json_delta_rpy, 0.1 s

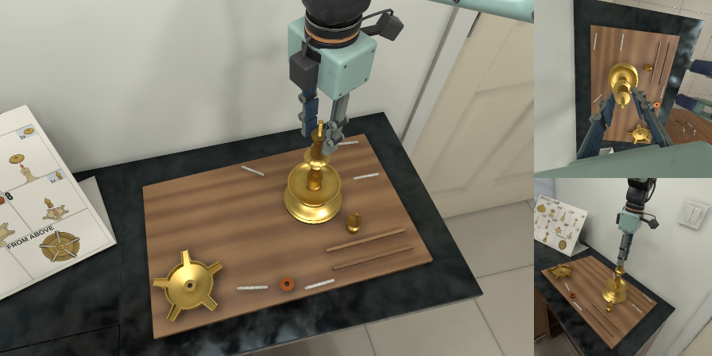R 562 5 221, 1 0 -100, -89 -46 -1, 38. Base. Camera 206 119 657, 55 -4 -83, -14 -99 -5

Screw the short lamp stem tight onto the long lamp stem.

{"arm": {"position": {"x": 0.7, "y": 0.3, "z": -0.2}, "rotation": {"roll": -0.2, "pitch": -0.1, "yaw": 2.3}, "grip": 0.09}}
